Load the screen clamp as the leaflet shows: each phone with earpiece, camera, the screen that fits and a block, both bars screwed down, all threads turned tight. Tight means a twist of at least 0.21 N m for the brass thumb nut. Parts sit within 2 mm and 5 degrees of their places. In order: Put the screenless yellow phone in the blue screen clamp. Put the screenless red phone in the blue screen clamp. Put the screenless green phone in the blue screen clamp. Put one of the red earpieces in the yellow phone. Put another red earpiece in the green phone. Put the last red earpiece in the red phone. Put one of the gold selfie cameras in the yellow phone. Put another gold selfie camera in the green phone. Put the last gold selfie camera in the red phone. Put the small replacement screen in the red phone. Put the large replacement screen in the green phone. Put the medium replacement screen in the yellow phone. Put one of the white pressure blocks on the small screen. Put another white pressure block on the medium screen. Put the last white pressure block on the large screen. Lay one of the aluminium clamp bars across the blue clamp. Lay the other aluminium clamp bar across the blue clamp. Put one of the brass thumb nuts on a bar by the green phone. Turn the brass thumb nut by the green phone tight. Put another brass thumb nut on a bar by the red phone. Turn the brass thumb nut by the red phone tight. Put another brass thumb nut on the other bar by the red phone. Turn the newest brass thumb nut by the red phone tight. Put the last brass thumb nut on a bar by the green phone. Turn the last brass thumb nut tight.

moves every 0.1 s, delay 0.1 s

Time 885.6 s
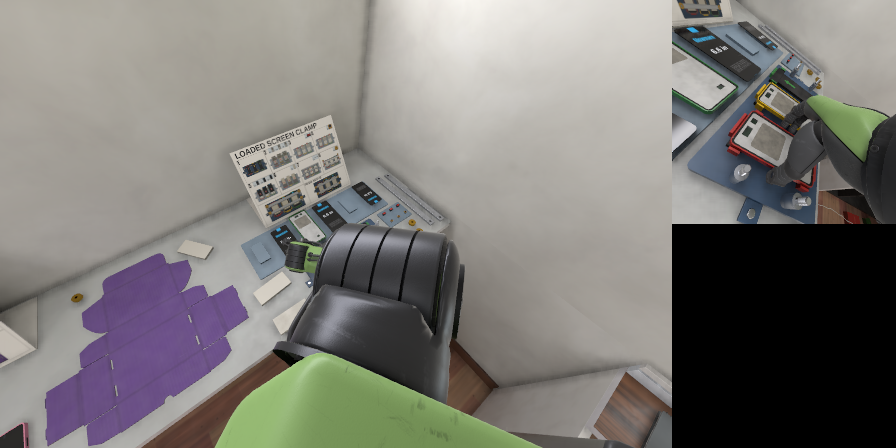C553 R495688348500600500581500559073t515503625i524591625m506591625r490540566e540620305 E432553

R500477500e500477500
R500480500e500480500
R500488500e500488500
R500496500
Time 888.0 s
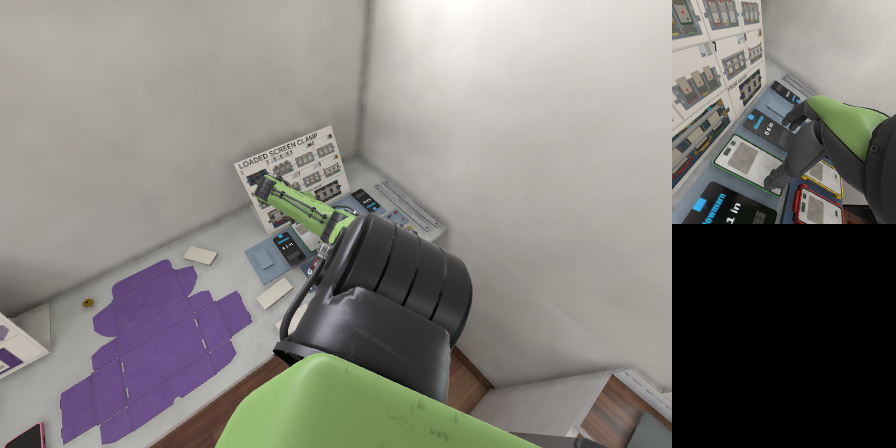C553 R471672393500600500581500559087t515496625i524598625m506597626r490540566e505610328 E432553

hold
R500502499
R500508499e500509500
R500517499e500518500
R500525500e499523500
R500527501e498523500
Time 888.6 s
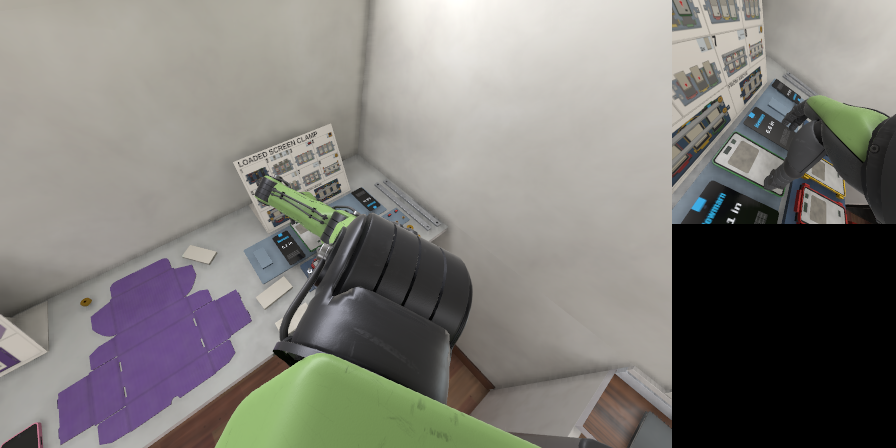C553 R472672392500600500581500559087t515496625i524598625m506597626r490540566e505610328 E432553

R499526500e498523500
R499521500e500523500
R499513500e501517501
hold
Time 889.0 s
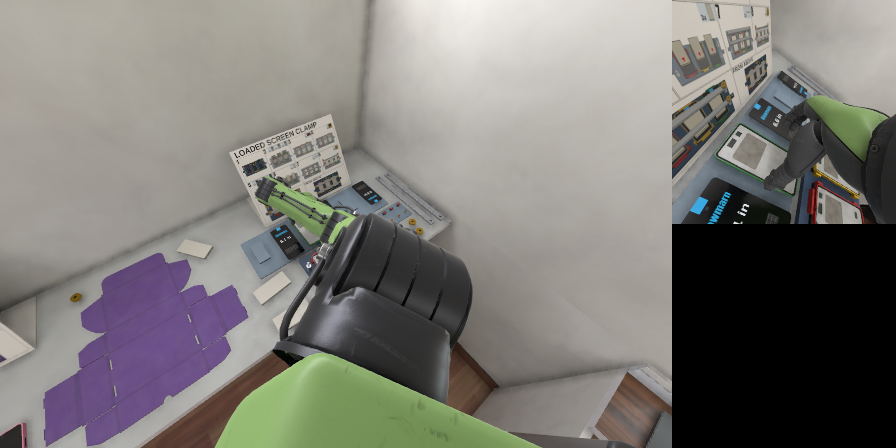C553 R471673392500600500581500558087t515496625i524598625m506597626r490540566e505610327 E432553

hold
hold
hold
hold
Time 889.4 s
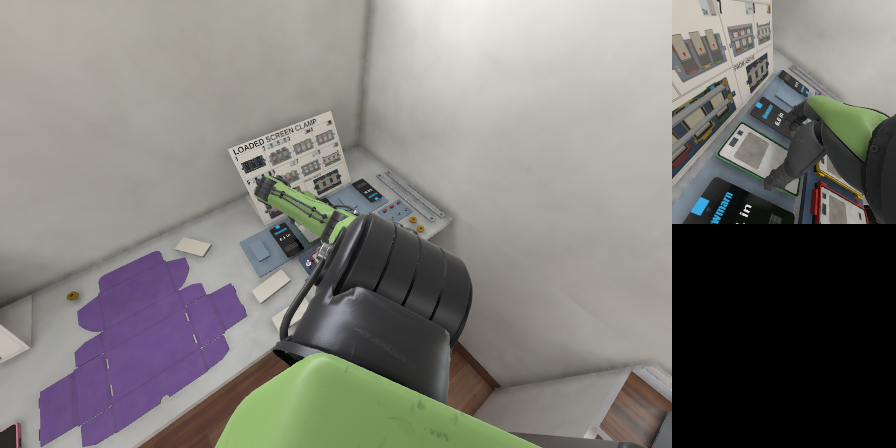C553 R471672393500600500581500559087t515496625i524598625m506597626r490540566e505610328 E432553

R500502499
R500508499e500508500
R500517500e500517500
R500524500e499523500
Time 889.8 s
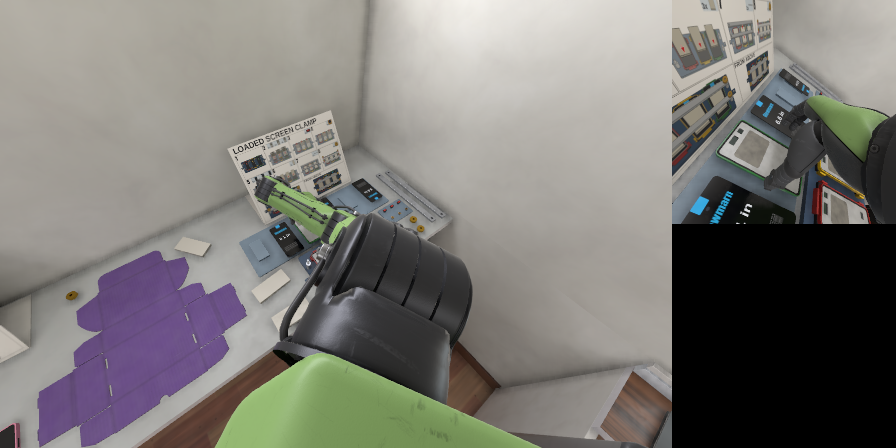C553 R472672392500600500581500558087t515496625i524598625m506597626r490540566e505609328 E432553

R500525501e499523500
R499524500e499523500
R499518500e500521501
R499509499e500513501
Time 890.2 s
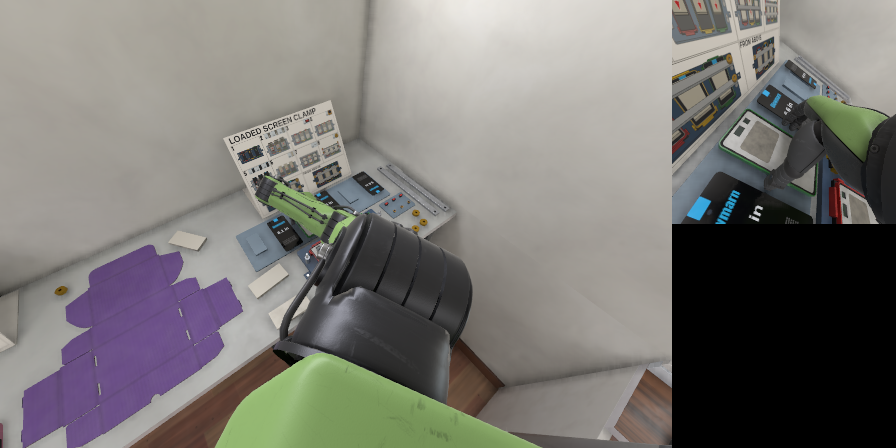C553 R472673392500600500581500558087t515496625i524598625m506597626r490540566e505609327 E432553

R500502500
hold
hold
hold
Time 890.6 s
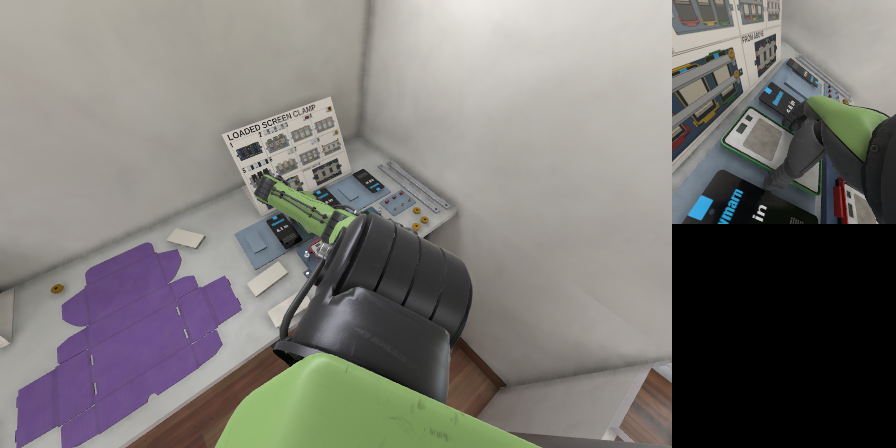C553 R471672393500600500581500559087t515496625i524598625m506597626r490540566e505610328 E432553

Rt500502500i500498500m500498500
Rt500510500i500495500m500495500
hold
Rt500503500i500495500m500495500
Rt500496500i500499500m500500499
Rt500506500i500497500m500497499
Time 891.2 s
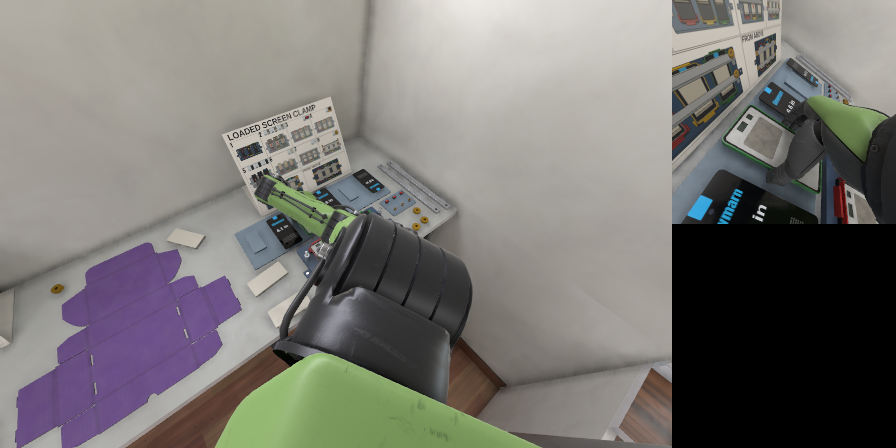C553 R471672393500600500581500559075t515503625i524593625m506593626r490540566e505610328 E432553

Rt501516500i499494501m500494500r500500497
Rt501523499i499490501m500490500
Rt501520500r500500497
Rt501520499i499488500m500489499r500500497
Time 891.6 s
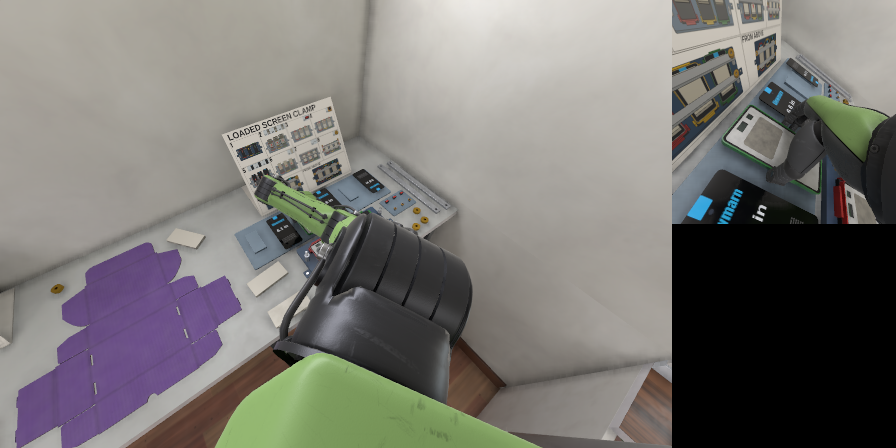C553 R471672393500600500581500559072t515505625i524592626m506592625r490540563e505610328 E432553

hold
Rr500500497
Rt500521499r500501497
hold
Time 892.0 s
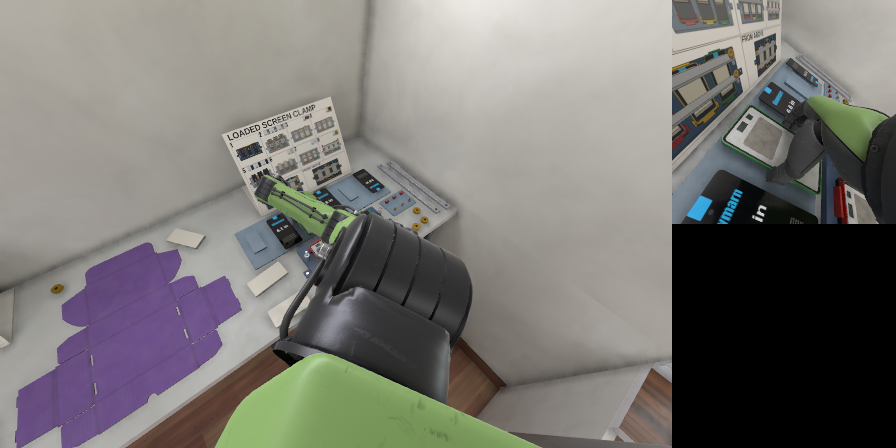C553 R472672393500600500581500559072t515504625i524591626m506591625r490540560e505610327 E432553

R500496500e499496500
R500489500i500490500r500501498e499489500
R500481500e500481500
R500474499e500477501
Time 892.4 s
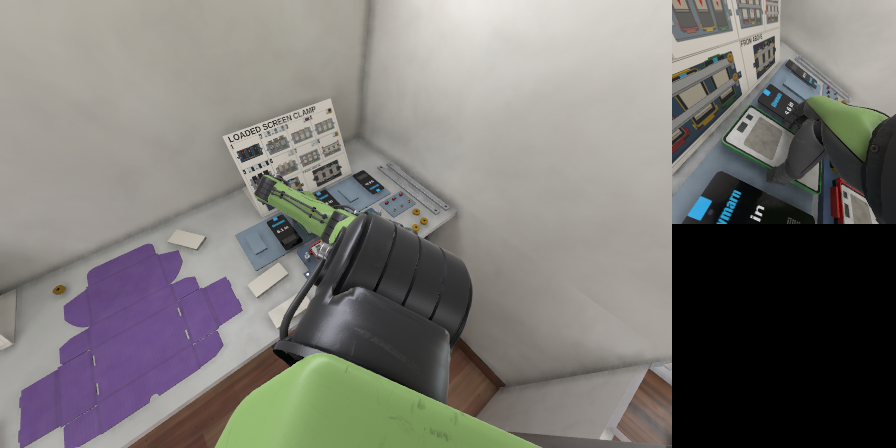C553 R472672392500600500581500558072t515504625i524591625m506591625r490542557e505611327 E432553

R500469499e501475501
R500470499e501476501
R500474500t501521499r500501499e500476500
R500477500e499477500
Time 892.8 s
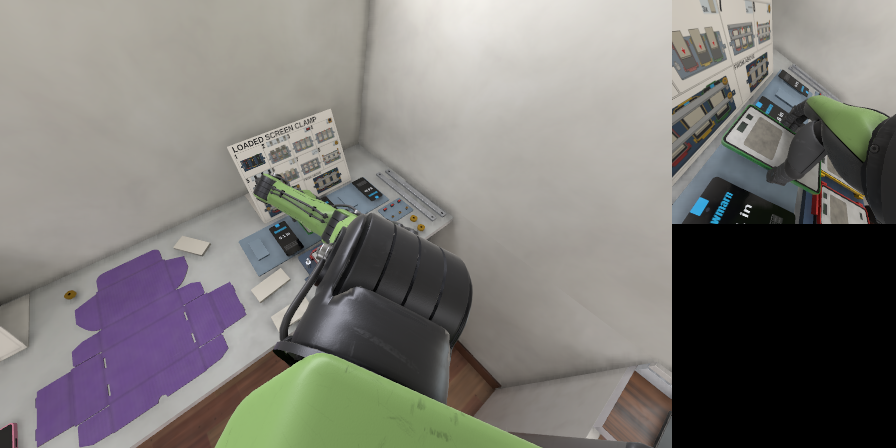C553 R471670393501600501581499558072t515504625i524591625m506591625r490542556e505611328 E432553

R500480500e499477499
R500486499e499482499
hold
hold
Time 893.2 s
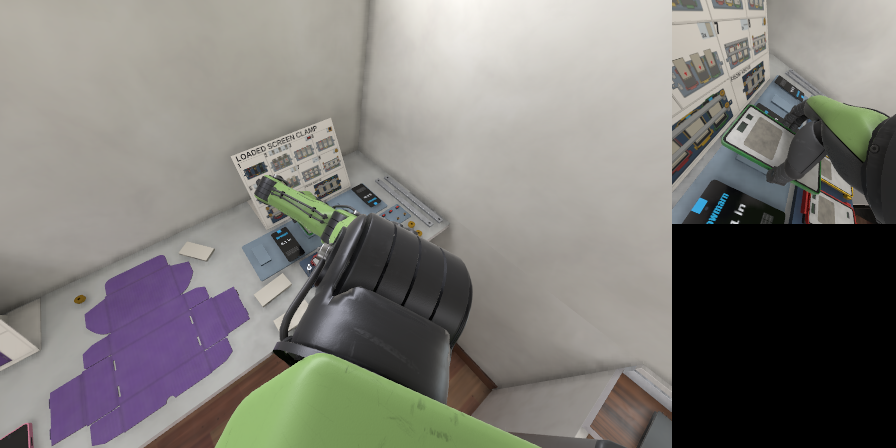C553 R471672393500600500581500559072t515504625i524591625m506591625r490543555e505611328 E432553

hold
hold
hold
B500500498
B500500487
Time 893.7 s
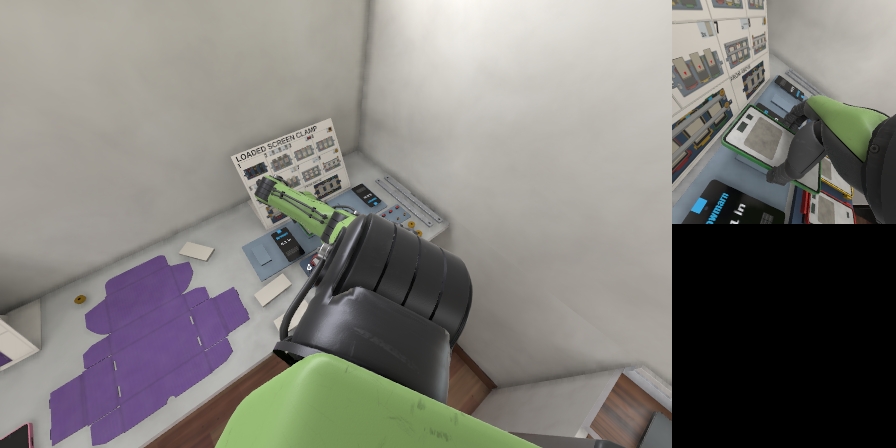C553 R472672392500600500581500559072t515504625i524591625m506591625r490543555e505610327 E432553

B500500471
R502500500 B500500453
B500500440
R502499501500501500500 B500500431
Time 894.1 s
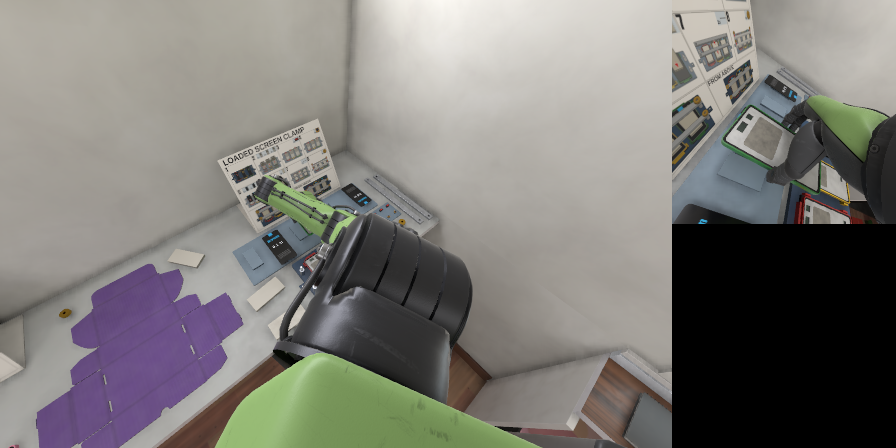C553 R472672392500600500581500558072t515504625i524591625m506591625r490543555e506610327 E432553

B500500429
B500500430
B500500436
B500500447
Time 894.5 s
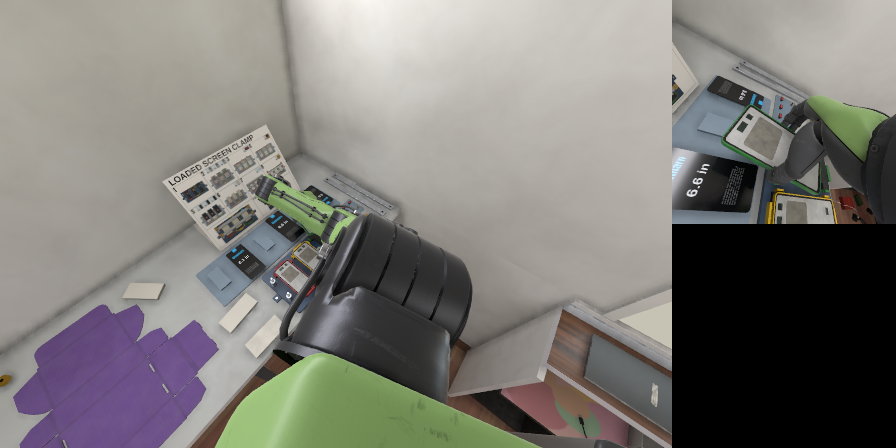C553 R472672393500600500582500558072t515504625i524591625m506591625r490543555e505610328 E432553

R499499499 B500500463
B500500480
R498499498
R498499499500499500500
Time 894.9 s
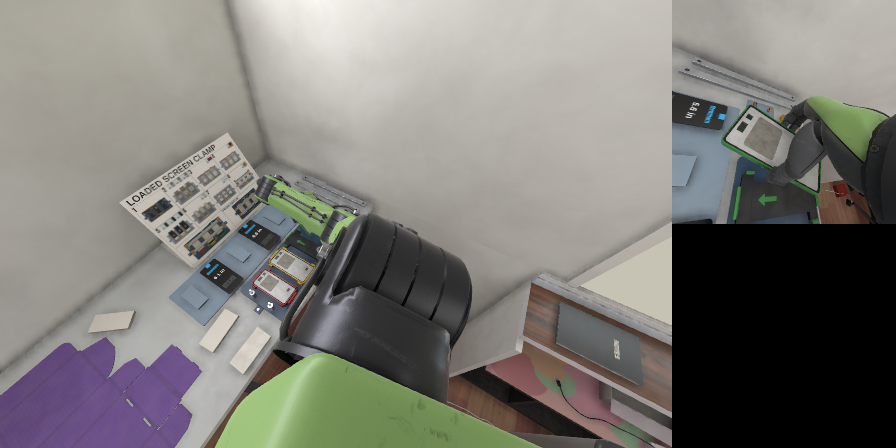C553 R472672393500600500582500558072t515504625i524591625m506591625r490543555e504610327 E432553

R499499499
hold
hold
hold
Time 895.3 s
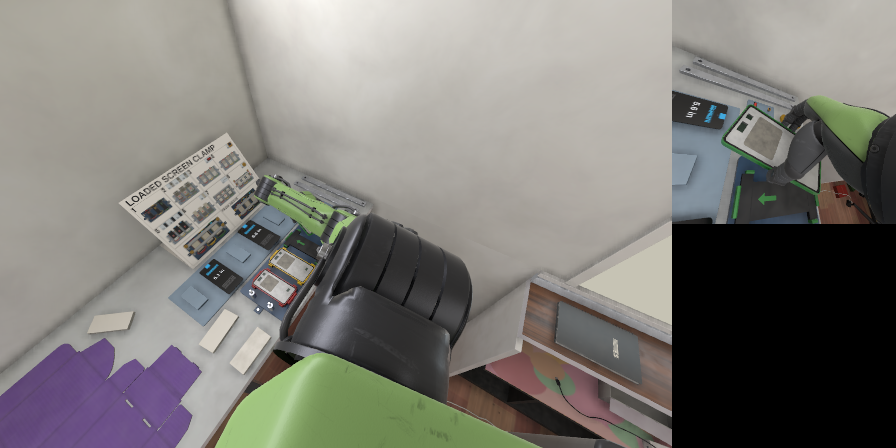C553 R471672392500600500581500559072t515504625i524591625m506591625r490543555e505610327 E432553

R500499499
R500501494500496500500
R500502487501492499500t502521499
R501503480501488499500
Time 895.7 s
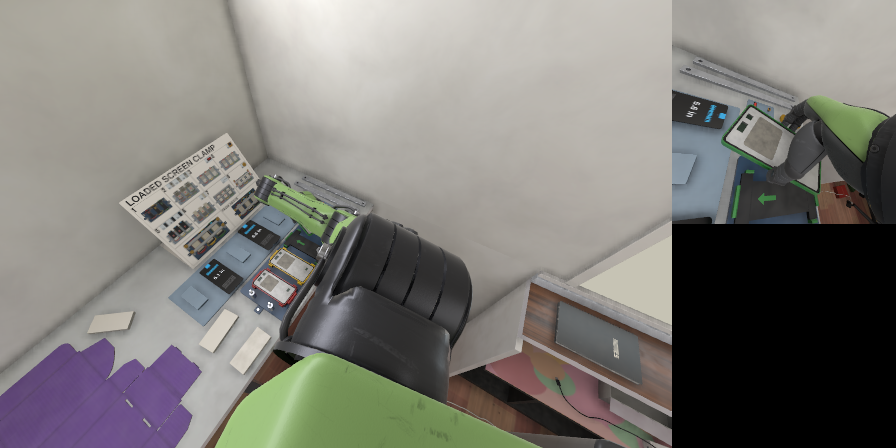C553 R472672392500600500580500560072t515504625i524591625m506591625r490543555e506611327 E432553

R502503476501486500500
R502503473500485500500
R502503472500485500500
R502504474499487500500
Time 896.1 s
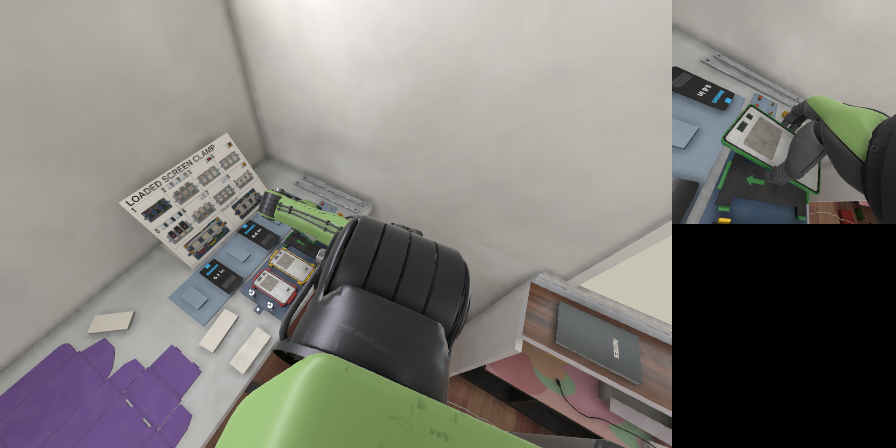C553 R472674383501600502567498574072t515504625i524591625m506591625r490543555e517615323 E432553

R503505478499490500500
R501505484499493501500
R500504489499496501500
R499503494
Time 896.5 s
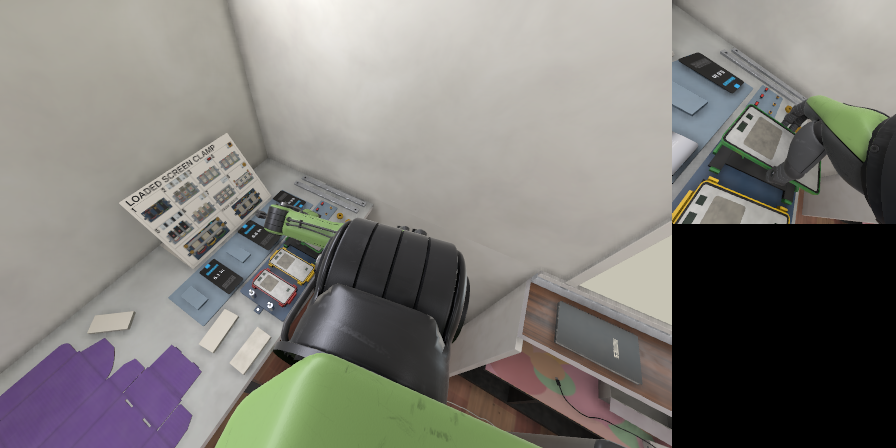C553 R474675374500600501555499583072t515504625i524591625m506591625r490543555e526616319 E432553

R500501497
R500500499
hold
hold
R498498500500499500500
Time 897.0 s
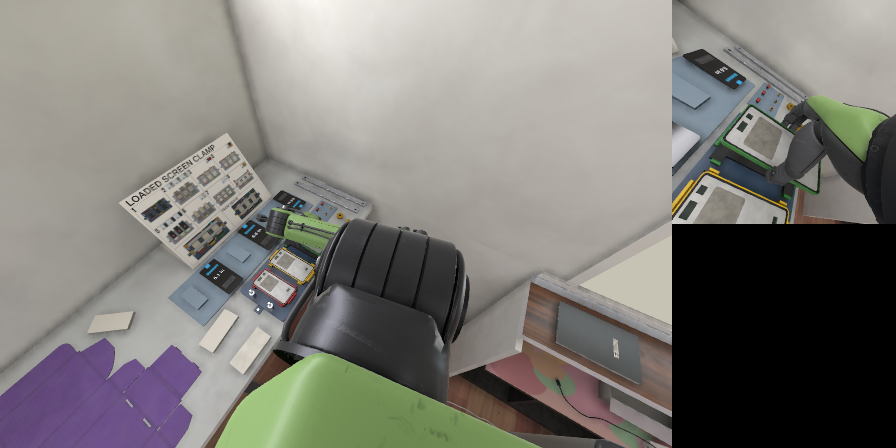C553 R474676372500600500554500584072t515504625i524591625m506591625r490543555e527616318 E432553

R496497500499498499500
R496497501
R498498500500499500500
hold
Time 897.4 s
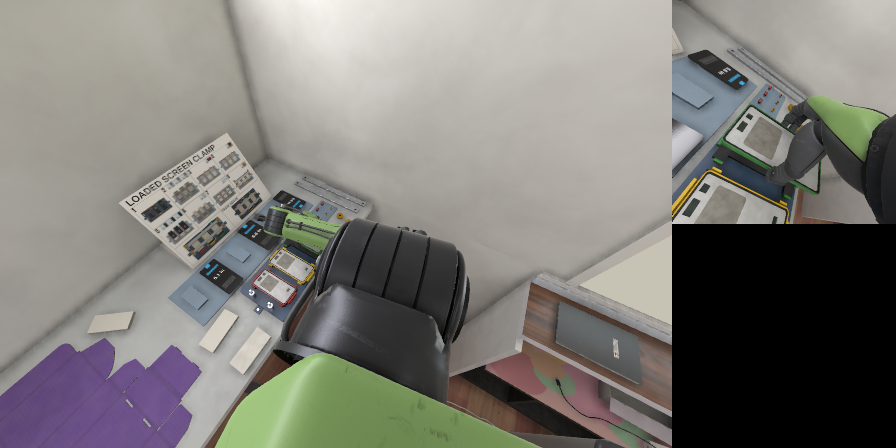C553 R473675372501600499553500585072t515504625i524591625m506591625r490543555e526616318 E432553

hold
hold
R500502500
R500508500e500508500
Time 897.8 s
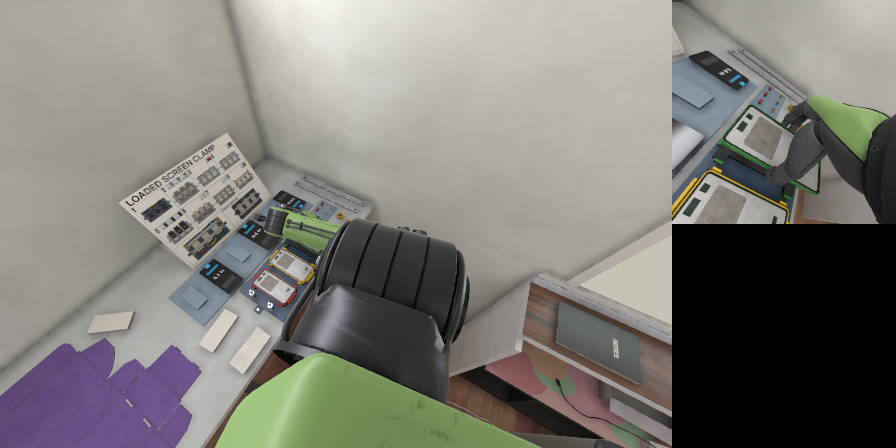C553 R473675372500600500552500585072t515504625i524591625m506591625r490543555e526616318 E432553

R500517499e500517500
R500524499e500523500
R499527500e499524499
R499526500e499524499
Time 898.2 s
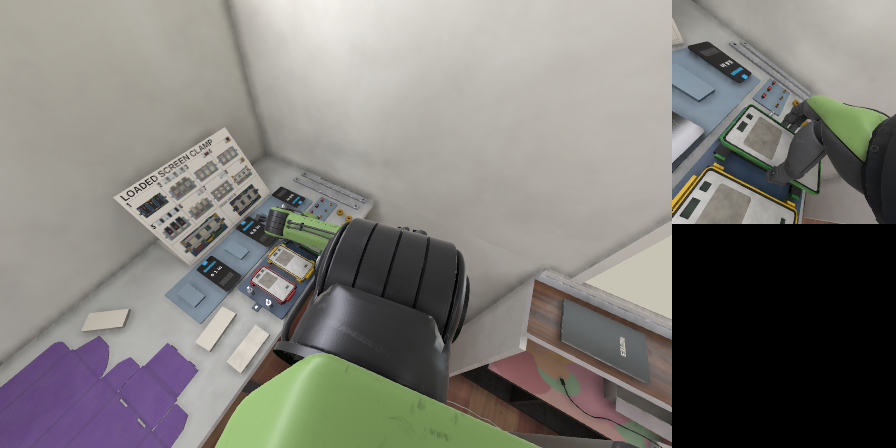C553 R473676372500600500552500585072t515504625i524591625m506591625r490543555e526615318 E432553

R499522499t500521499e500523500
R499516499e501521501
hold
hold
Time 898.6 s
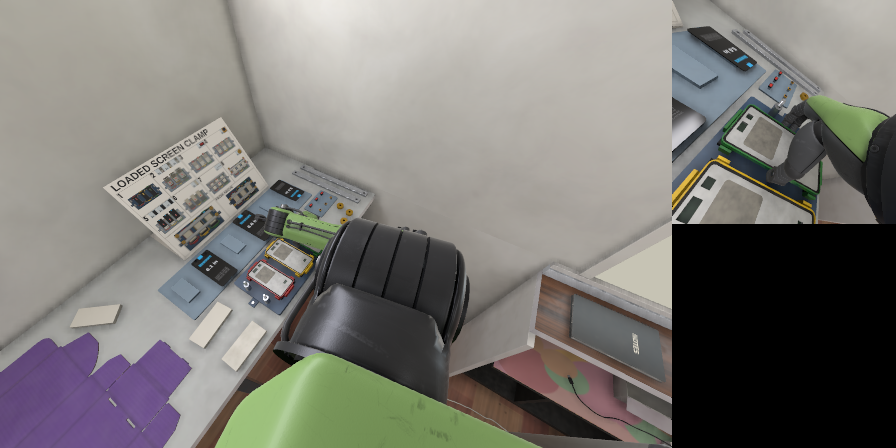C553 R473675372500600500552500585072t515504625i524591625m506591625r490543555e526616318 E432553

hold
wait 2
Rt500516500i499492501m500492500
Rt500505500i500497500m500497500
Rt500499500i500501500m500501500
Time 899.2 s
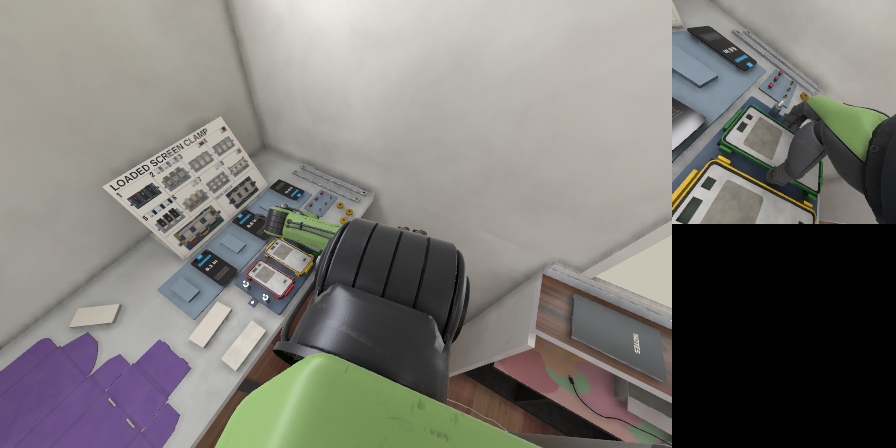C553 R473675372500600500552500585073t515503625i524592625m506592625r490543555e526616318 E432553

Rt500498500i500502500m500502500
Rt500497500i500503500m500503500
Ri500503500m500503500
R500501500t500498500r500499501
Rt500498500r500499505
Rr500499506
Rr500499505
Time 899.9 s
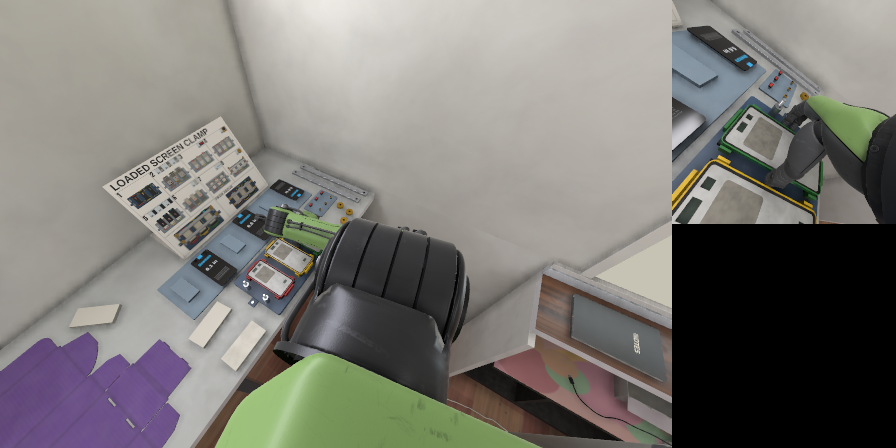C553 R473675373500600500552500585081t515499625i524596625m506596625r490542557e526616318 E432553

Rr500499505
hold
Rt500499500r500499502
hold
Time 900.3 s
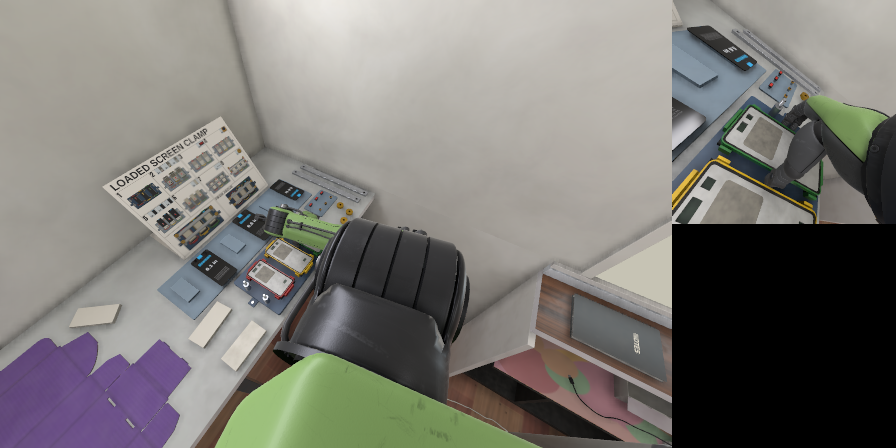C553 R473675373500600500552500585082t515499625i524596625m506596625r490541564e526616318 E432553

hold
R500497499
R500491499e500491500
R500482500t500498499e500482500
R500476500e500476500
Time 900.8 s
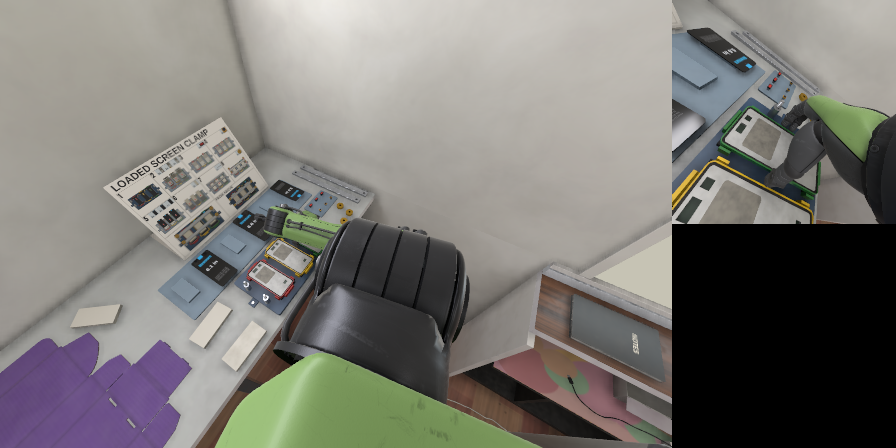C553 R473675372500600500552500585082t515498625i524596625m506596625r490540565e526618318 E432553

R500477500t500499500r500500501e500477500
R501481500t500501500e500481500
R500490500t500501500e500489500
R500497500
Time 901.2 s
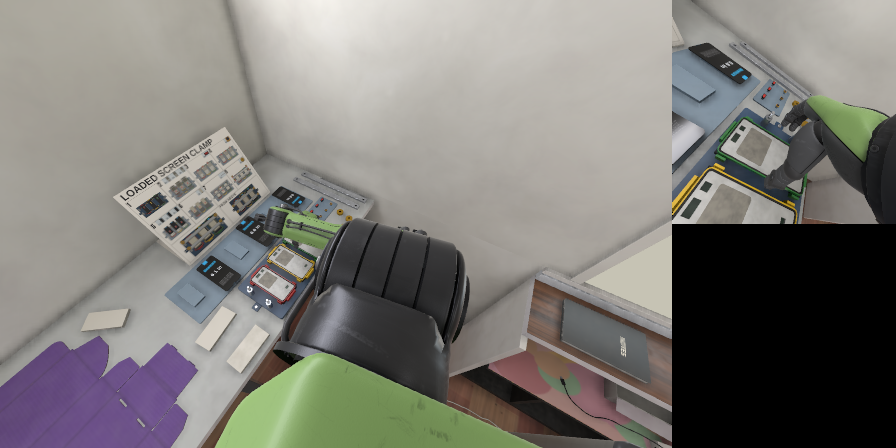C553 R473675372500600500552500585083t515498624i524596625m506596625r490540565e526617318 E432553

hold
hold
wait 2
Rt500498500i498502500m499491499
Rt500495500i495506500m498472490
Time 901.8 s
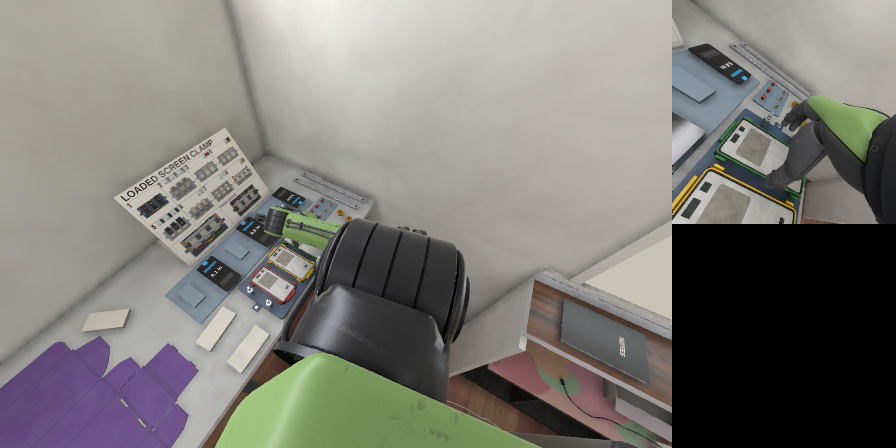C553 R473675372500600500552500585083t515498624i524596625m506596625r490540566e526616318 E432553

Rt500492500i493508499m499455469
Rt500492499i493507498m501461456
hold
hold
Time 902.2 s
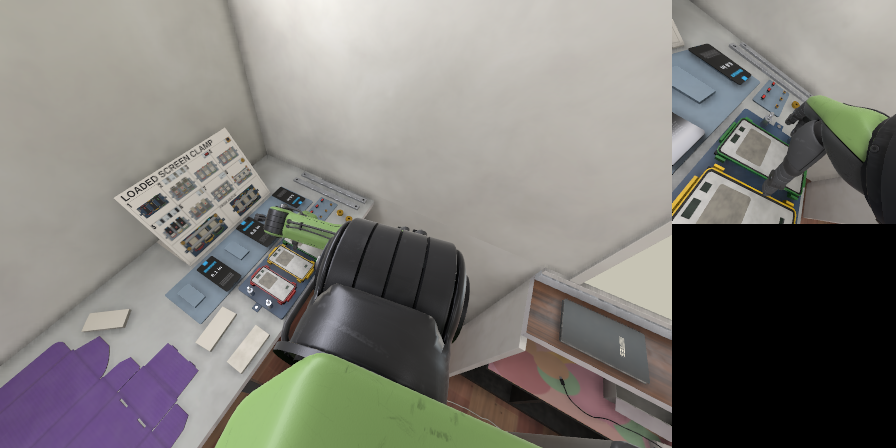C553 R473675372500600500552500585072t515489624i517605624m505549594r490540566e526616318 E432553

Rm500498493
Rm500500495
R501498499500499500500t500505502i500495502
R504492497502496500500t500512502i500488502
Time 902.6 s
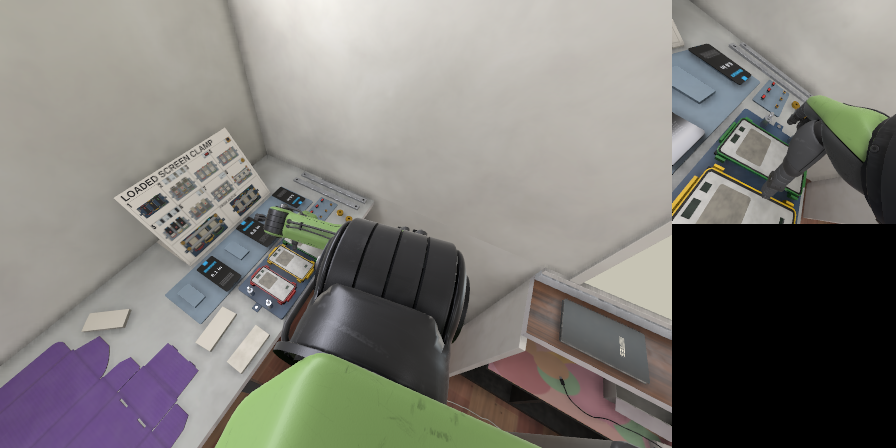C553 R473675372500600500552500585072t515488623i515606624m506543575r490540566e526616318 E432553

R508487493504492501500t500511501i500489501
R513485486505488501500t500511499i500488496
R517488477503486500500t500509494i500489490
R522493470501485499500t500511487i501487483
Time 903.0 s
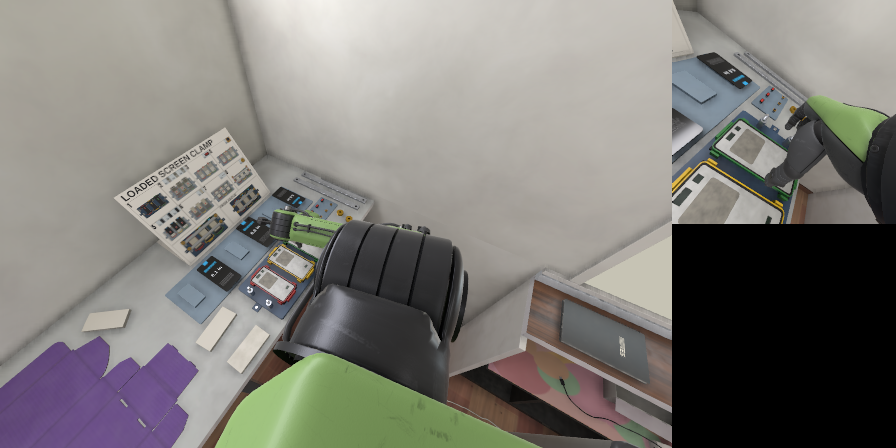C553 R476671370499600505543496590051t515501624i515591625m506544574r490540566e535613319 E432553

R526498465500485499500t501511484i501489487
R527500462498486499500t501510488i501490493
R525499463497487500500t501512494i501490499
R520500470496490500500t501510498i501489500
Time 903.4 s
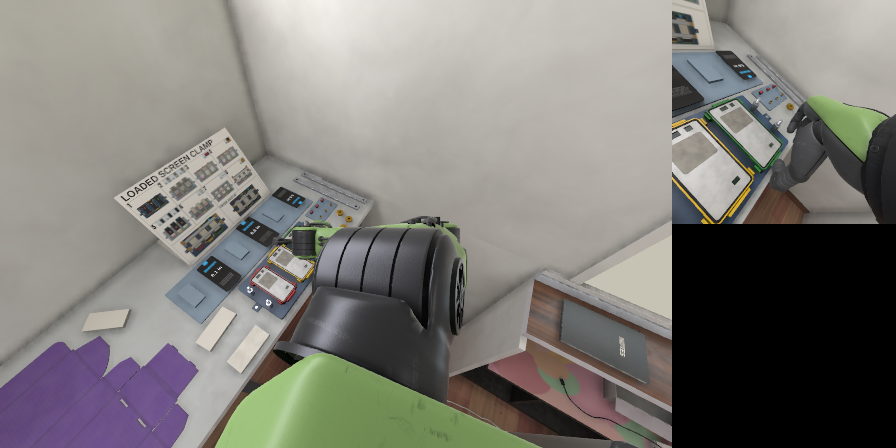C553 R486669356500600505523495597028t516516609i516575608m506544574r490540566e552605318 E432553

R515501477496493499500t501510499i501495500
R509502484497496499500i501496500
R505502490t499495500i500498499
Rt500494500
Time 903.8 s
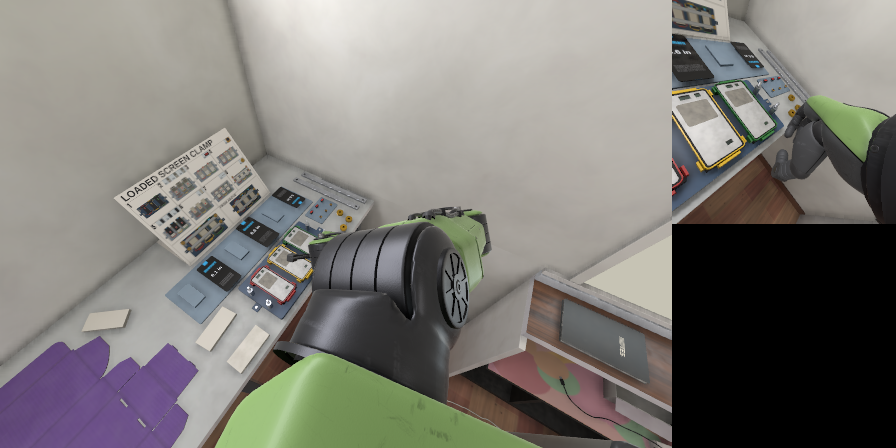C553 R493668346500600501512499599011t517528606i518566608m506543574r490540566e561597318 E432553

R501501498t501501500i500499500
Rt501504500
Rt500505500
Rt500501499i500498499 B499500498
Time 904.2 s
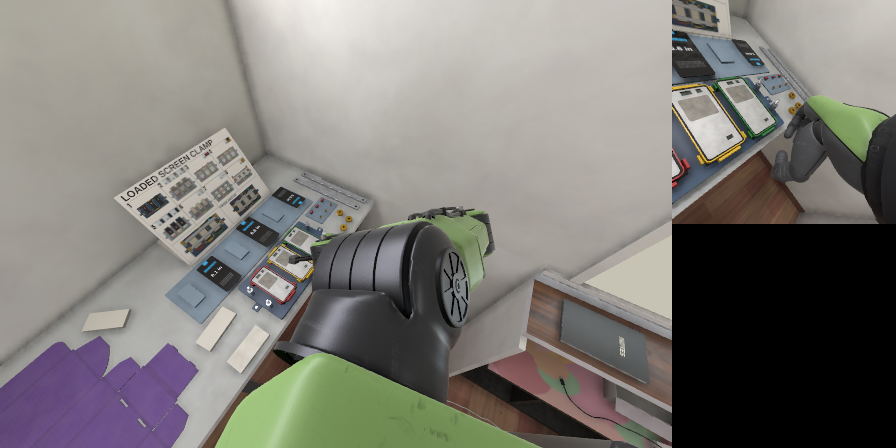C553 R494669345500600500512500599012t518526607i518564608m506543574r490540566e562597318 E432553

Rt500505498i501494497m500500498r500500498 B491500489
Rt500501500i500500499m500500501r500500501 B479500474
R503499499i500502501m500500501r500500501 B466501457
Rt500500501 B456502442
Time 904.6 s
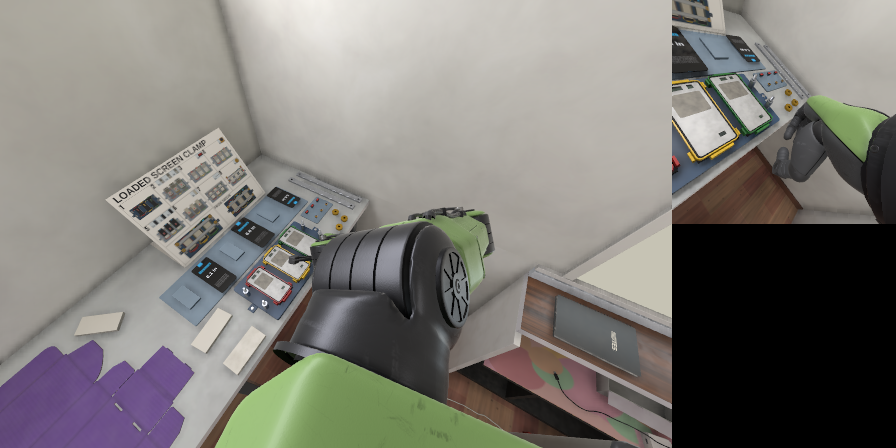C553 R495669345501600500512500599007t517530605i518561606m506543573r490540565e564597317 E432553

R505499499 B448503432
B443504427
B442504426
R500499499 B445504431
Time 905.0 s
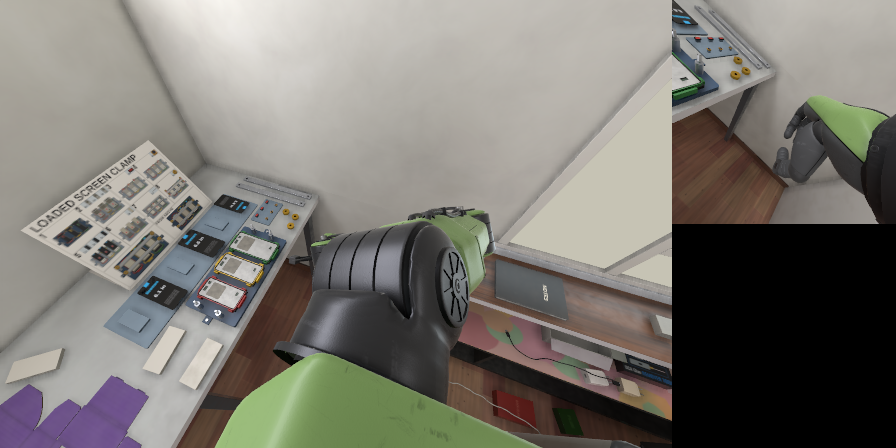C553 R494669345500600500512500599008t517530606i518564608m506543574r490540566e562597317 E432553

R500499499 B451503439
B459502450
R497500500 B471501465
B484501481
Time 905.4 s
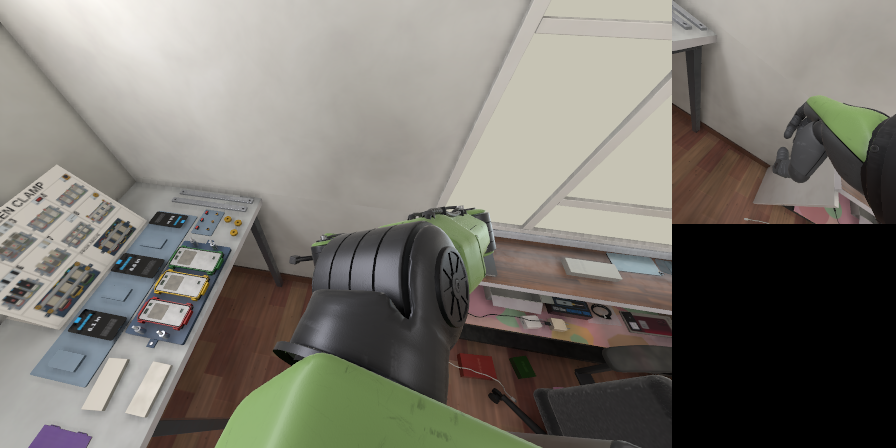C553 R493669345499600500512500599008t517531606i518564608m506543574r490540566e561596318 E432553

B499500492
R495501501 B514500494
B529500487
B541500480
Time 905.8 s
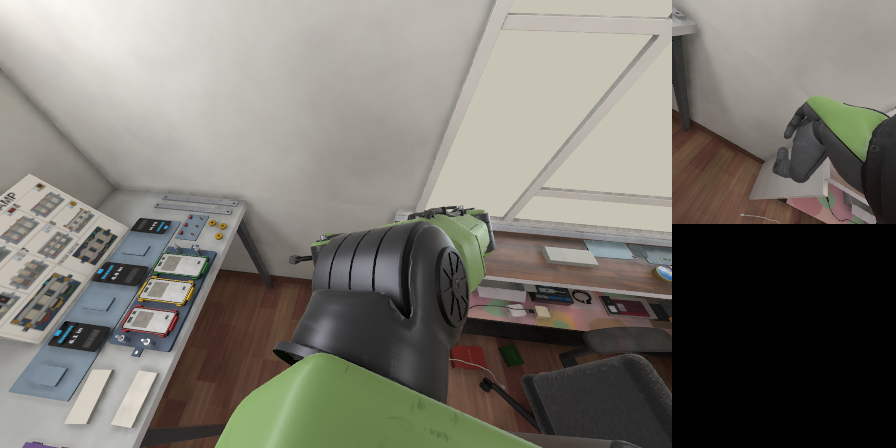C553 R493669346499600500512500599008t517531606i518564608m506543574r490540566e561597318 E432553

B551499473
R499500500 B559498469
R500500500 B565498466
B567498467
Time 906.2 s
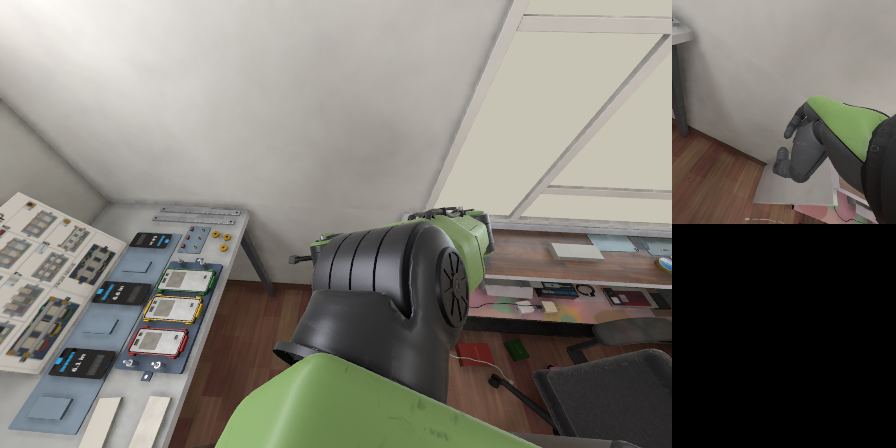C553 R493669345500600500512500599008t517531606i518564608m506543574r490540566e561597318 E432553

B565498469
B560498471
B551499475
B541499480
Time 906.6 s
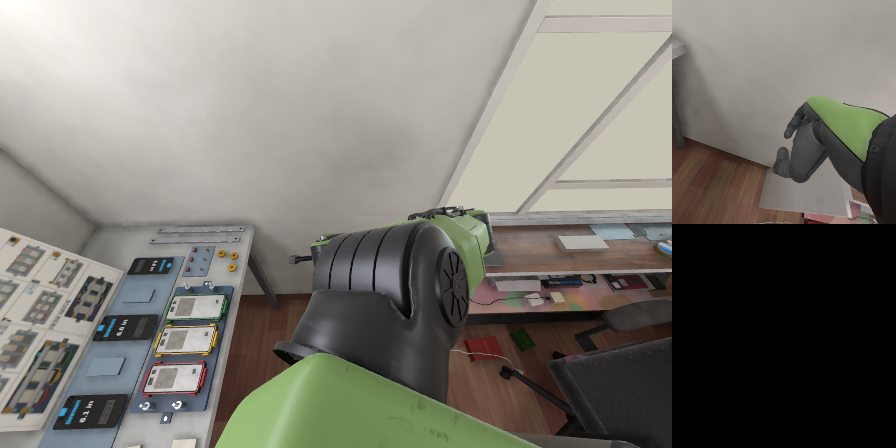C553 R494669345500600500512500599008t517531606i518564608m506543574r490540566e563597317 E432553

B529500486
R501499499 B515500493
R501499499500499500500 B504500502
B499500512
